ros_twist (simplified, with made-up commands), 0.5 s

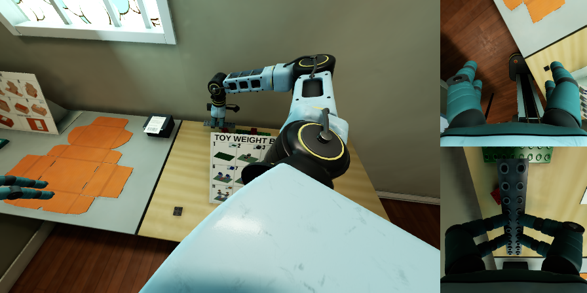R 425 -467 866, 1 -1 -100, -50 87 -2, 12, tips 19 -14 108, 19 14 108, -19 15 109, -19 -15 109. L 458 152 1099, 0 0 -100, 0 -100 0, 112, tips 19 66 131, 19 -66 131, -19 -66 131, -19 66 131. Base. Head -52 54. Camera 99 -59 1401, 36 -46 -81, -79 -62 0

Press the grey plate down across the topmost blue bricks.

right_twist: {linear: {x: -0.199, y: -0.046, z: 0.033}, angular: {x: 0.01, y: -0.01, z: -0.02}}
right_gripper: {position: 0.000}
right_thumb: {thumb_x: 0.000, thumb_y: 0.000, thumb_z: 0.000}
right_index: {index_x: 0.000, index_y: 0.000, index_z: 0.000}
right_middle: {middle_x: 0.000, middle_y: 0.000, middle_z: 0.000}
right_ring: {ring_x: 0.000, ring_y: 0.000, ring_z: 0.000}
left_twist: {linear: {x: 0.000, y: 0.000, z: 0.000}, angular: {x: 0.00, y: 0.00, z: 0.00}}
left_gripper: {position: 0.112}
left_thumb: {thumb_x: 0.000, thumb_y: 0.000, thumb_z: 0.000}
left_index: {index_x: 0.000, index_y: 0.000, index_z: 0.000}
left_middle: {middle_x: 0.000, middle_y: 0.000, middle_z: 0.000}
left_ring: {ring_x: 0.000, ring_y: 0.000, ring_z: 0.000}
cmd_vel: {linear: {x: 0.000, y: 0.000}, angular: {z: 0.000}}
head: {pan: 0.00, tilt: 0.00}
